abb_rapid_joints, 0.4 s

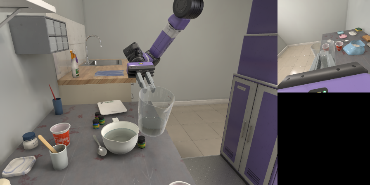R joints 59 41 -107 127 -104 53 -38, 578 340 278, -14 88 -45, 99 16 1, 22. Torso joints 558. Camera 686 922 457, -11 -94 -31, -99 12 -1
MoveAbsJ [58.8,41.4,-107.3,127.0,-104.0,52.9,-38.4], vmax, fine, tool0;
g_MoveTo 21.9;
Set_torso [557.9];

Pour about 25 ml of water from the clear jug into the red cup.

MoveAbsJ [28.5,43.2,-91.1,115.8,-110.7,57.0,-27.2], vmax, fine, tool0;
g_MoveTo 0.0;
